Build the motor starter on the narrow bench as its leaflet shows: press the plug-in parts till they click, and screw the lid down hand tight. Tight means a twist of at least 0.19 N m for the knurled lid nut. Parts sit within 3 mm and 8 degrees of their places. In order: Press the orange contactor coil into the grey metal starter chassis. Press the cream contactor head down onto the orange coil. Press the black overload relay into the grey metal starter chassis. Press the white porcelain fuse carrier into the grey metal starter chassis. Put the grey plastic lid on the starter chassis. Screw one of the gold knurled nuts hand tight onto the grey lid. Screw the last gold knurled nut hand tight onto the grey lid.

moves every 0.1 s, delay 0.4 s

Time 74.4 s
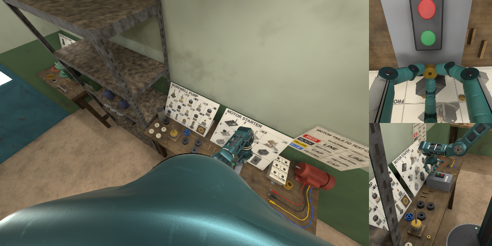C559 R590706308501600503468497595020t500481651i516509651m485509651e539631278

R499500500501559501500i491493495m509493495
R500500500501559501500i490493495m509493495
R500500500501559501500i491493495m509493495
R500500500501559502500i491493495m509493495
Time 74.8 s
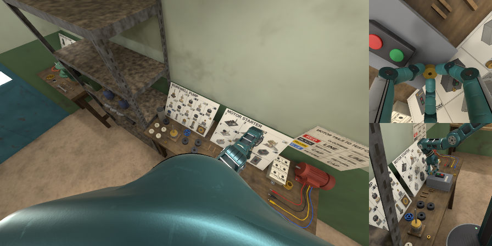C559 R591706308504600504552494585020t500481651i516509651m485509651e551622281

R500500500501558503500i490493495m509492495
R500501499502558502500i490493495m509492495
R499501499502559502500i491493495m509492495
R499501499502559501500i491493495m509492495
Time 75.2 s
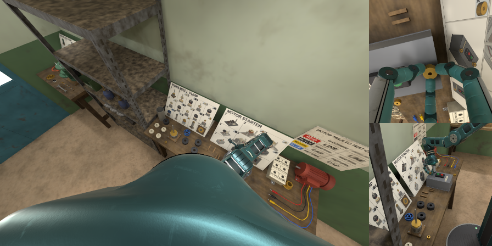C559 R590706308506600501597494525020t500481651i516509651m485509651e553623276

R499501500502558501500i491493495m509492495
R499501500501558500500i491493495m509492495
R498501500500558500500i491493495m509492495
R498501500500556499500i491493495m509492495
